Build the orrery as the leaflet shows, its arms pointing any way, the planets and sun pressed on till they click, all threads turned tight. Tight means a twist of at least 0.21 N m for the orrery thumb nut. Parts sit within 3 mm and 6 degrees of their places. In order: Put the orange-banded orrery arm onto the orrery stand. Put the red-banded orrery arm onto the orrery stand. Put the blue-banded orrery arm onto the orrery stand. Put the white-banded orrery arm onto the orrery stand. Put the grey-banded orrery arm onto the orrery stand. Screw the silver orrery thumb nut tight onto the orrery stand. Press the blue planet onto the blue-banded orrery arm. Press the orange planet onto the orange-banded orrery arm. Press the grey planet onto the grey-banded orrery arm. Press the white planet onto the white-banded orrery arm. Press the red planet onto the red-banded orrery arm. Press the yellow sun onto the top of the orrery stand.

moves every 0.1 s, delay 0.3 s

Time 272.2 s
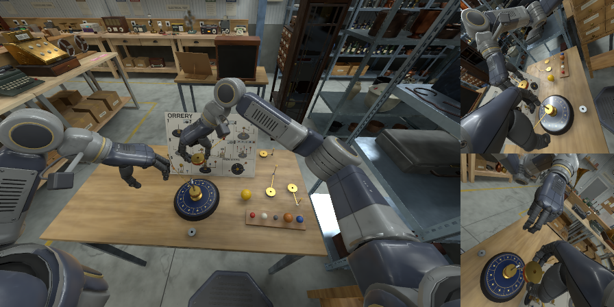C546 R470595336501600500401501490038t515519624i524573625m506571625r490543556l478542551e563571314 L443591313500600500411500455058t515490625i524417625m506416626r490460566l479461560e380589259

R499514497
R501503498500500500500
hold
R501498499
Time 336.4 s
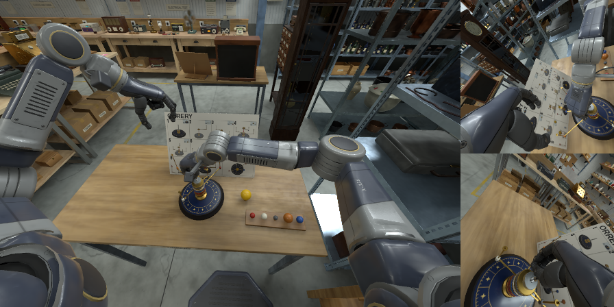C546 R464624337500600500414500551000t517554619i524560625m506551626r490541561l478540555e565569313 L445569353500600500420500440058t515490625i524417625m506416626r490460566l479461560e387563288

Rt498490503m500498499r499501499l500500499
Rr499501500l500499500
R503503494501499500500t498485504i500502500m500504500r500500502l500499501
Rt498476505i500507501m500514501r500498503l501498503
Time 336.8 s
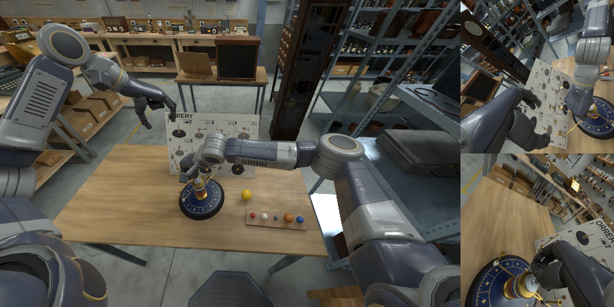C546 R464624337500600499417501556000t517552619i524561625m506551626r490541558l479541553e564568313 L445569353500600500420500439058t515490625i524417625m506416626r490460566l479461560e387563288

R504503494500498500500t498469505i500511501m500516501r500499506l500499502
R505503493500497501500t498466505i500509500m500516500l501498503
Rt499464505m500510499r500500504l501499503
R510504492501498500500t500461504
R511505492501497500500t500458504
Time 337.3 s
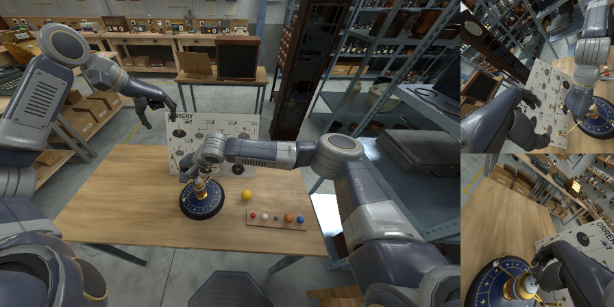C546 R464624337500600499416501555000t516550619i524565626m506559626r490540561l479540555e564568313 L445569353500600500420500440058t515490625i524417625m506416626r490460566l479461560e388563288

Rt501455504i499500500m501501500r500500501l500500501
R513506491500498501500t500452503
R514507491500497501500t501451503l500501501
R515507491501489500500t502451502
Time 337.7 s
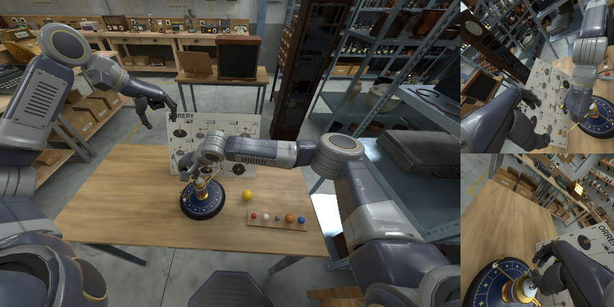C547 R463623337501600499414501551014t516543619i524572625m506572626r490540565l479538558e566568313 L446569353500600500420500440058t515490625i524417625m506416626r490460566l479461560e389562288

R514508492501480500500
R513508493500471500500
R514509494500465499500t502455502
R513510495500460499500e487516499
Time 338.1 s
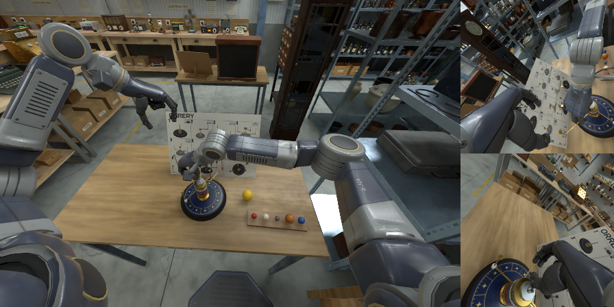C547 R464623337500600500410500543019t517538621i523572625m507572626r490540566l479539559e567569313 L446569353500600500420500440058t515490625i524417625m506416626r490460566l479461560e389562288

R511510495500457499500t507457502e477512500
R506509496500456500500t509472499e467510500
R499503499499457502500t500506500e457501501
R499501503500457501500t496514501
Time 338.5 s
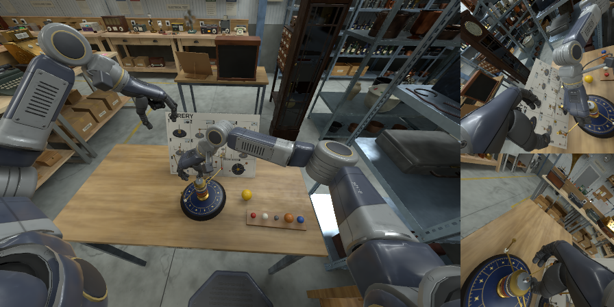C546 R464622337501600500400501495037t512520624i523572625m507572626r490540566l479539559e563574313 L446569353500600500420500440058t515490625i524417625m506416626r490460566l479461560e388562289

R500500505500456501500t491516500
R500499505499468502500t485515500
R499499504500485502500t478513500
Rt471500501
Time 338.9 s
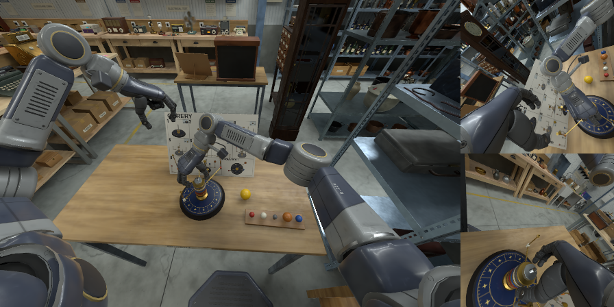C546 R465625336502600500423501436052t534505624i523572625m507572626r490540566l479539559e546575314 L444569354500600500420500439058t515490625i524417625m506416626r490460566l479461560e387563290

Rt472504502i501499500
Rt475508501i500494499m500494498r500500499
R492496499t478522497i499487497m499488496r500500497l500500498
R486492493500499502500t480535491i498479495m499483494
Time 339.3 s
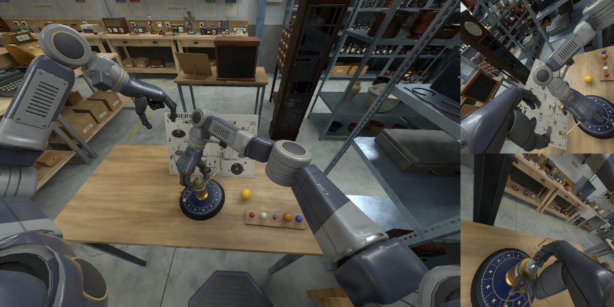C546 R465625336502600500443501418040t541519622i523575626m507572626r490540566l479539559e535572313 L444569354500600500420500439058t515490625i524417625m506416626r490460566l479461560e386563290

R487493491t488532490i499482495r500500497l501500497
R492496490t496527490r500500497
R498496493501500501500t500519492i500491498m500492498r500500497l501501498
R502497496501501501500i499490498m500492499r500500497l501501498
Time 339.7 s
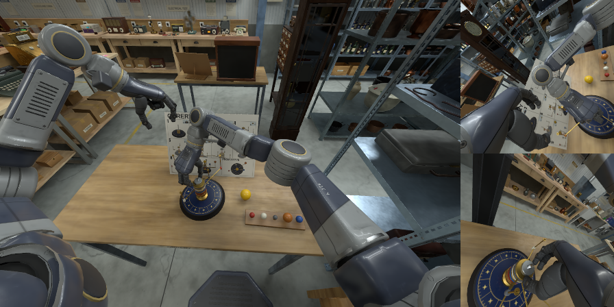C546 R464623335502600500443501418021t523526623i522564623m506561622r490540564l479539558e534571312 L444569354500600500420500440058t515490625i524417625m506416626r490460566l479461560e387563289

R503499499500505501500t496484508i501505503m501506506r500500505l500500504
R501500500500509500500t497487508i501503503m501505506e510500502
R500500499500513500500t497490506i501501502m500503504
R500499499500510500500t499500502i500498501m500497501r500501501
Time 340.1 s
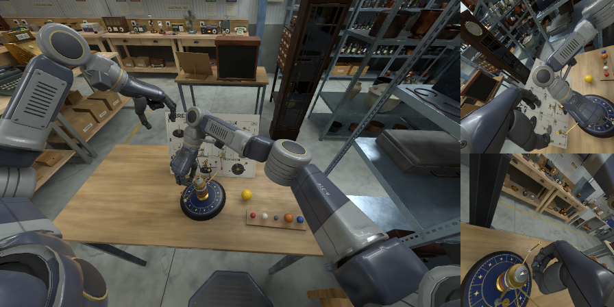C546 R462622333500600500443500418000t518550616i523557623m506551619r490540561l479540555e535572312 L445569353500600500420500439058t515490625i524417625m506416626r490460566l479461560e387563289

R501499498t500504501i500495500m500495500
Ri500495500m500496500
Rt500504500i500495500
Ri500494500
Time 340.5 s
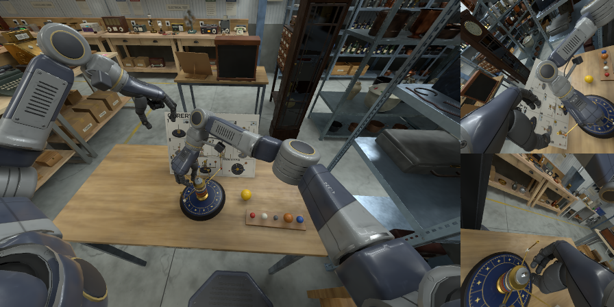C546 R462622333500600500431500427004t515538624i524559625m506554625r490540566l479539560e541572313 L445569353500600500420500440058t515490625i524417625m506416626r490460566l479461560e387563288

Rt500501500i500497500m500500501
Rt500494501i501505501m500507501
R502499498500499500500t500485500i502517501m500516500
R502499498500498500500t500481499i500518500m500519499
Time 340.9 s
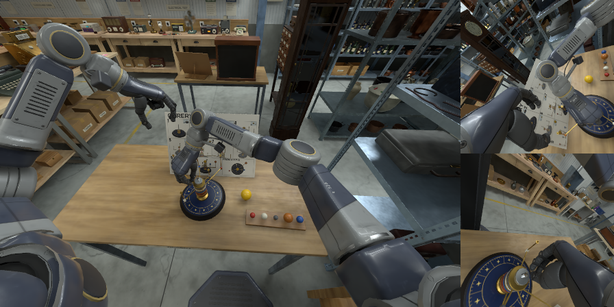C546 R462622333500600500431500427000t515541625i524553626m506551625r490540566l479539560e541572313 L445569353500600500420500440058t515490625i524417625m506416626r490460566l479461560e387563289

R502499498i499515499
R503499498500498500500t500490499i498507499
Rt500496500
R503499498500498501500t500499500m500501500
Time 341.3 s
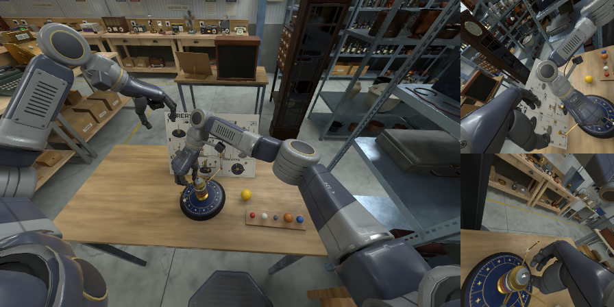C546 R462622333501600500432500426020t515530625i525565627m506565626r490540566l479539560e540572313 L445569353500600500420500440058t515490625i524417625m506416626r490460566l479461560e387563289

R503499497500498501500
R503499498500498500500
R502499498
R502499498501499500500t501501500
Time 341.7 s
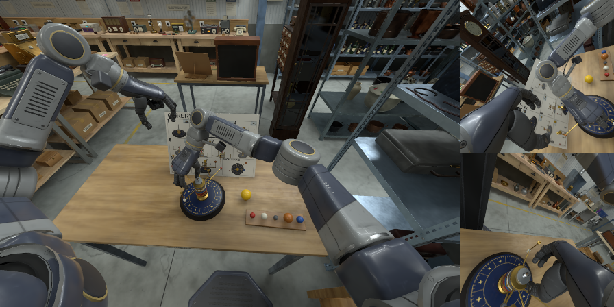C546 R463622332500600500434500425036t515521624i523572626m506572625r490540566l479539560e541572313 L445569353500600500420500440058t515490625i524417625m506416626r490460566l479461560e387563289

hold
hold
hold
Rt502501501
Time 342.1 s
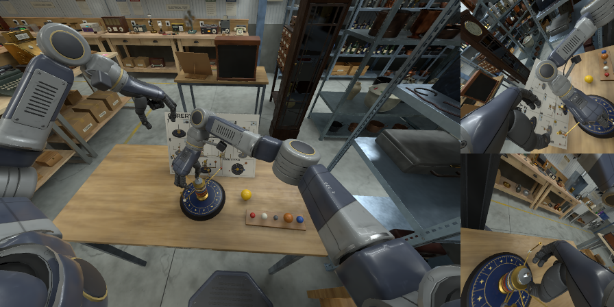C546 R463622332500600500436500423036t514521624i523572626m506572625r490540566l479539560e541572313 L445569353500600500420500440058t515490625i524417625m506416626r490460566l479461560e387563289

hold
R502500497
Rt502501500
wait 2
Rt502507499i500494499m500495500
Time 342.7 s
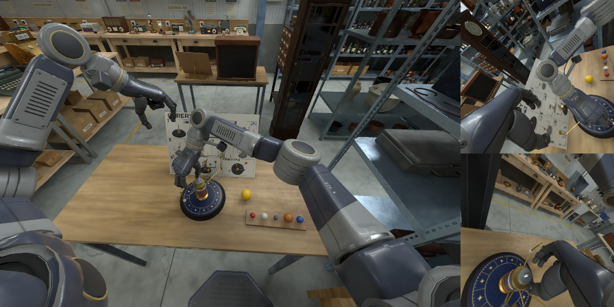C546 R463622332500600500436500423036t514521625i523572626m506572625r490540566l479539560e541572313 L445569353500600500420500440058t515490625i524417625m506416626r490460566l479461560e387563289

Rt501507500i500494500
R501499498500501500500m500495500
Rt502506500i500496500m500495500
Rt502508499i500494500m500495500
R501500498500502500500t502508499m500495500
R501500498499505500500t502508499i500495500m500495500
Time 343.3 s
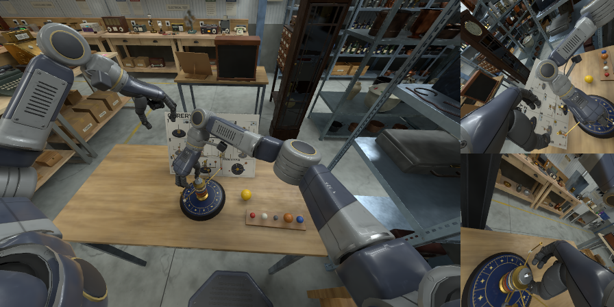C546 R463622332500600500436500423028t513524625i523567626m506567625r490540566l479539560e541572313 L445569353500600500420500440058t515490625i524417625m506416626r490460566l479461560e387563288

R501499497499509501500t503507500i500494500m500495500
R501499497500516501500t503507500i500494500m500495500
R501499497500523500500t504508500i500494500m500495500
R501499496500524500500t504510499i500494500m500495500e524503501
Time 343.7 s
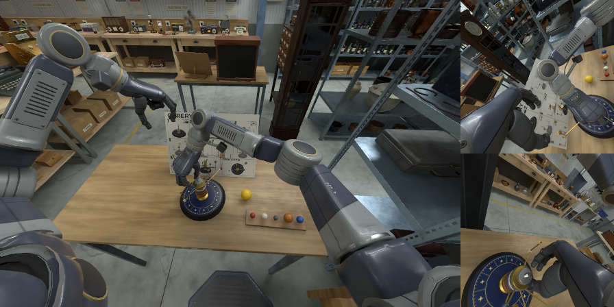C546 R463622332500600500433500426019t512527625i523561626m506561625r490540566l479539560e542573313 L445569353500600500420500440058t515490625i524417625m506416626r490460566l479461560e387563288

R500499495500522500500t506511499i500495500m500495500e522500500
R500500495500519500500t507511499m500495500e516500500
R500500494499514501500t508511499i500498499
R501500494499508501500t508510500
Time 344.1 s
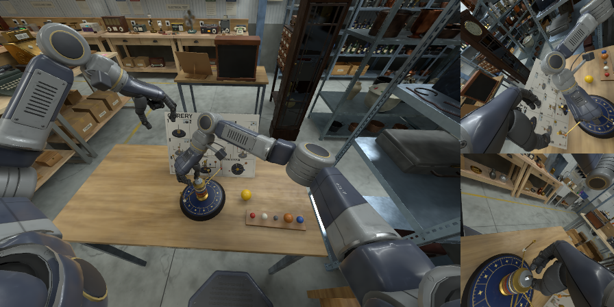C546 R463622332500600500415500448010t508530625i524554626m506555625r490540566l479539560e552575313 L445569353500600500420500440058t515490625i524417625m506416626r490460566l479461560e387563288

Rt509514497i499495498m500496498r500500499l500500499
Rt510522491i497490496m499489494r500500497l500500497
Rt510530485i496486494m498484491
Rt507523489i498492496m498486492r500500497l501500497
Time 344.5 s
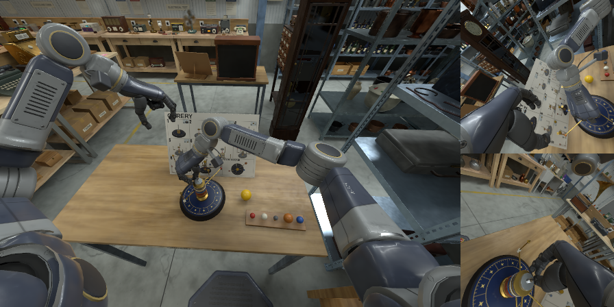C546 R463622332500600500406500467000t507539624i523550625m506551626r490540566l479539560e557575313 L445569353500600500420500439058t515490625i524417625m506416626r490460566l479461560e387563288

R501499500500501500500t506515493i499497498m497489494r500500497l501501498
R501499500500505500500t505505498i500502501m500494497r500500497l501501498
R500499499501510500500t503495501i501504502m504499500r500500497l500500498
R501499498501516500500r500500497l500500498
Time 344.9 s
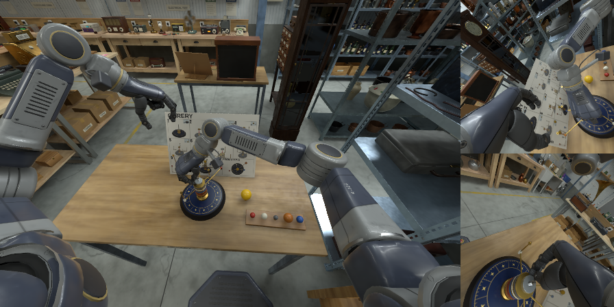C546 R463622332500600500405500467000t511545622i522543623m505553626r490540563l479540557e558575313 L445569353500600500420500440058t515490625i524417625m506416626r490460566l479461560e387563289

R501499498500519500500t502496501i502503501m501498499r499501498
R501499499500518500500e510493500
R501500499500513500500r499501501l500500501
R501500499500507500500t501497500m499498499r500501501
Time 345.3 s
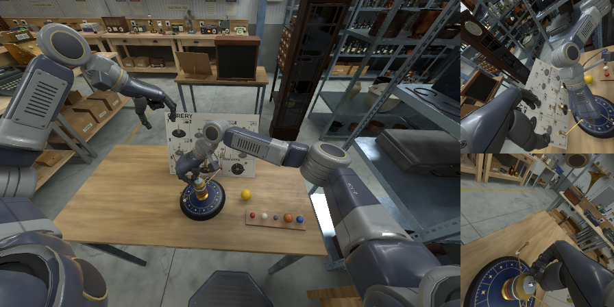C546 R463622332500600500402500482000t513546622i523546624m506552627r491540559l479540554e561575313 L445569353500600500420500440058t515490625i524417625m506416626r490460566l479461560e387563289

Ri501503501
R501499499r500500501
Rt501497501i501502501m500499499
R501499499500501500500
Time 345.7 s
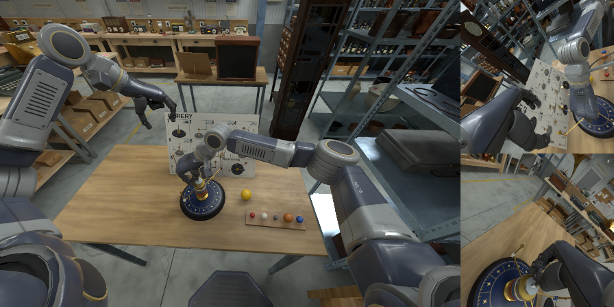C546 R463622332500600500400500502000t513546621i524547624m506552626r490541559l478540554e564573313 L445569353500600500420500440058t515490625i524417625m506416626r490460566l479461560e387563289

R501499499500506500500
R501500498500512500500
R501500498500518501500t500503499i499496498m500496498l500500501
R501500499500521501500t500498501i499499499m500499499r500501498l500500499e505488501
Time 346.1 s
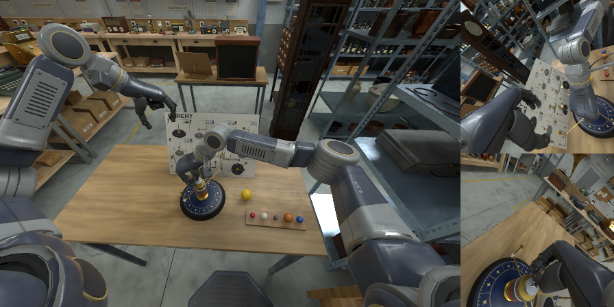C546 R463622332500600500400500503000t514544621i525550626m505552626r490541560l478540554e564572313 L445569353500600500420500439058t515490625i524417625m506416626r490460566l479461560e387563289

R501499499500519500500t500501500i499498499m500497499l500501498
R501499499500515500500t500498501i499500500m500499500
R501499498500509500500r500500501l501500500
R501499499l501499501
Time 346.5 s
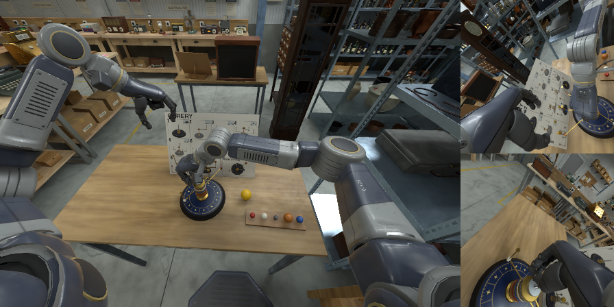C546 R463622332500600500404500527000t514545621i525549625m505551626r490541560l478540555e565569313 L445569353500600500420500440058t515490625i524417625m506416626r490460566l479461560e387563289

hold
Rl500500501
R501500499500501500500m501499499l500500501
R501500499501506500500
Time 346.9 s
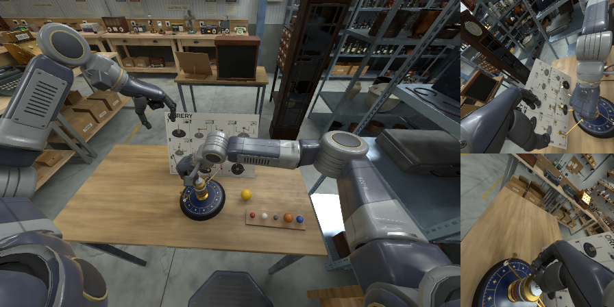C546 R463622332500600500409500541000t514544621i524550625m505551626r490542560l479540554e565567314 L445569353500600500420500440058t515490625i524417625m506416626r490460566l479461560e387563289

R501500498500513500500
R501500498500520500500m500498499
R501499499500524500500e489493502
R501499499500521500500i499498500
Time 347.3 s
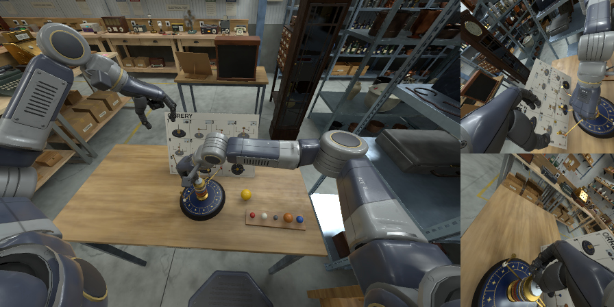C546 R463622332500600500411500547000t514544621i524550625m506552626r490542560l478540555e565566314 L445569353500600500420500440058t515490625i524417625m506416626r490460566l479461560e387563289

R501499499501516500500
R500499498500509500500
R501499499
R501499499500501500500
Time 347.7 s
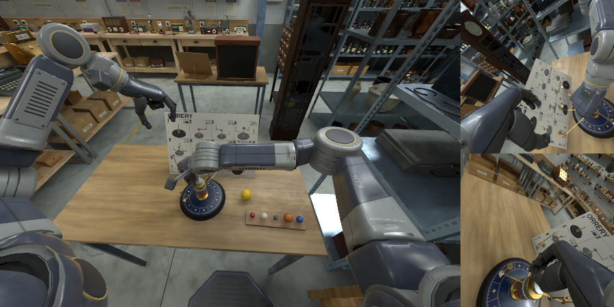C546 R463622332500600500430500572000t514544622i524550626m506551626r490542560l478540555e561564315 L445569353500600500420500440058t515490625i524417625m506416626r490460566l479461560e387563289

hold
hold
R501499499500506500500
R501500499500513500500
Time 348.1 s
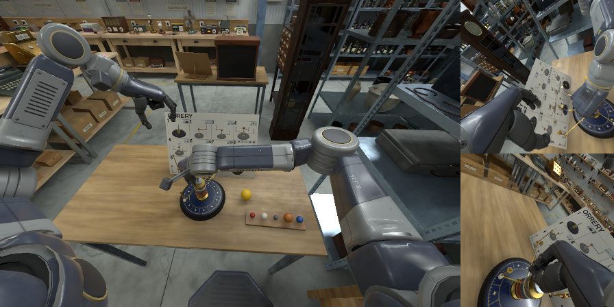C546 R463622332500600500435500576000t514543622i524549625m506551626r490542560l478540555e559564315 L445569353500600500420500440058t515490625i524417625m506416626r490460566l479461560e387563289

R500500499500518500500e486497501
R501499499500522500500
R501499499501521500500
R501500499501516500500i499496499m500498499
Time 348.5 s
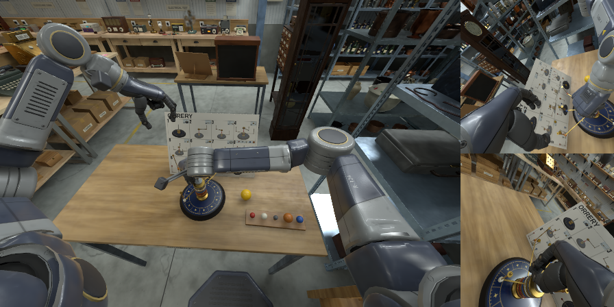C546 R462622332500600500445501584000t514543622i524549625m506551626r490542560l478540555e557564315 L445569353500600500420500440058t515490625i524417625m506416626r490460566l479461560e387563289

R501499499500508500500
hold
R501499498500500500500m500497499
Rt500501500i500498499
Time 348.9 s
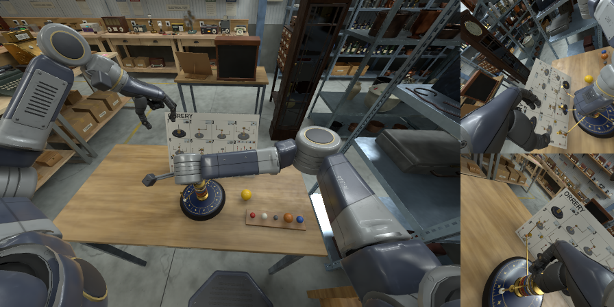C546 R463622332500600500470500595000t514543622i524548625m506552626r490542560l478540555e550564315 L445569353500600500420500439058t515490625i524417625m506416626r490460566l479461560e387563289

R501500499500501500500
R502500499500505500500
R502499498500509500500
R502499499500511500500
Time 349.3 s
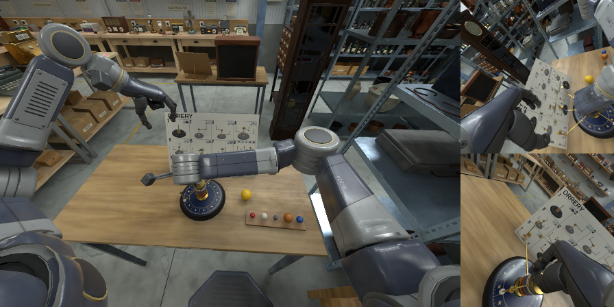C546 R462622332500600500470500595000t513542622i524546624m506551626r490542560l478540555e549564315 L445569353500600500420500440058t515490625i524417625m506416626r490460566l479461560e387563289

R502500499500511500500i500503501m500497498e488498499
R502500498500507500500
Rm500496498
hold
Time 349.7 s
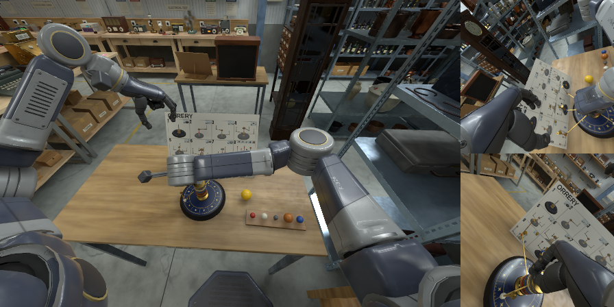C546 R463622332500600500483500599000t513541622i524545624m506552627r490542560l478540555e547565315 L445569353500600500420500440058t515490625i524417625m506416626r490460566l479461560e387563289

hold
R502499498500507500500
R502499498500513500500
R502500498500510499500
R502500498
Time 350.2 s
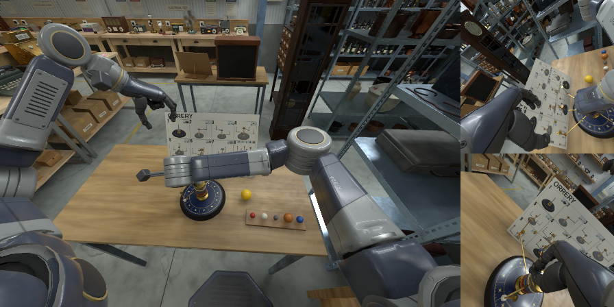C546 R463622332500600500487500599000t513542622i523547625m507552626r490542560l478540555e545564314 L445569353500600500420500440058t515490625i524417625m506416626r490460566l479461560e387563289

hold
hold
R503500498500507500500
R503500498500513500500
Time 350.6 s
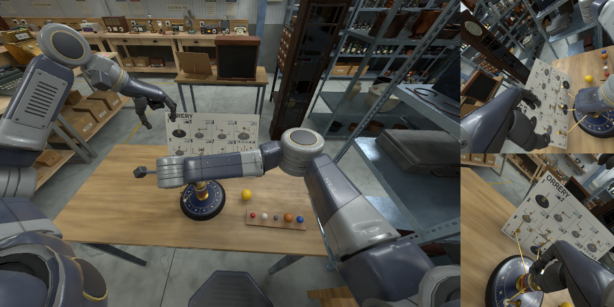C546 R463622332500600500500500600000t513542622i523547625m507553627r490542560l478540555e541565314 L445569353500600500420500439058t515490625i524417625m506416626r490460566l479461560e387563289

R503500498500510500500
hold
hold
hold
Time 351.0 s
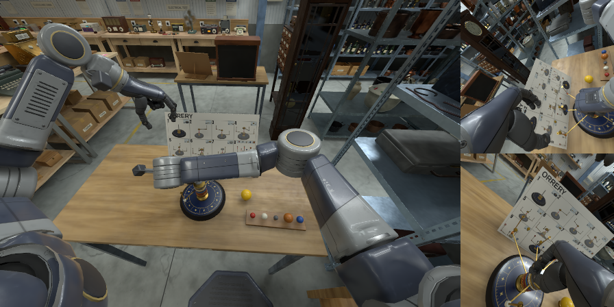C546 R463622332500600500510500600000t513542622i523547625m507553627r490542560l478540555e539565313 L445569353500600500420500440058t515490625i524417625m506416626r490460566l479461560e387563289

R502497499t500501500i501502501m499496498
R501493499t500495501i502507502m500502499r500499502l501500501
R501485499t500486502i502515502m500512500r500498503l500500502e497491500
R502479500t500480501i501521500m500519500r500498504e501486501
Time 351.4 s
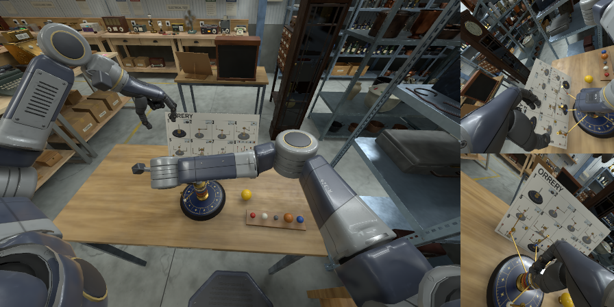C546 R463622332500600500513500599000t513542622i523547625m507552626r490542560l478540555e538565313 L445569353500600500420500440058t515490625i524417625m506416626r490460566l479461560e387563289

R502482499500494500500t500483500i501518500m499517499l500500502
R501487499500487500500t501491500i499511499m499510499r500500502
R501491499500484500500r500500502l500500502
R502494500500483500500
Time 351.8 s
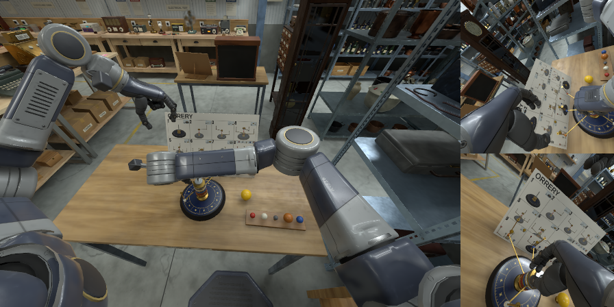C546 R462618332500600500513500599009t513534624i525557627m507558626r490540562l478540556e537562313 L445569353500600500420500440058t515490625i524417625m506416626r490460566l479461560e387563289

R503496499500482500500t501500500r500501501
R503496499501481501500l501499501e521497502
R504496499500482501500i499501500
R505496499500482500500
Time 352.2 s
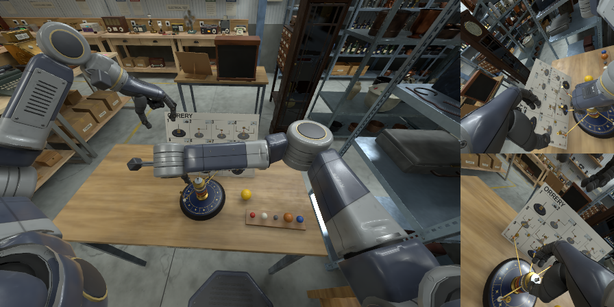C546 R463612332501600500491500600036t514521624i524571626m506572625r490539566l478540558e544560315 L445569353500600500420500440058t515490625i524417625m506416626r490460566l479461560e387562289

R504497499500482500500
R504497499500482500500
R504498499500482500500e519502499
R505498499500482501500e519500499
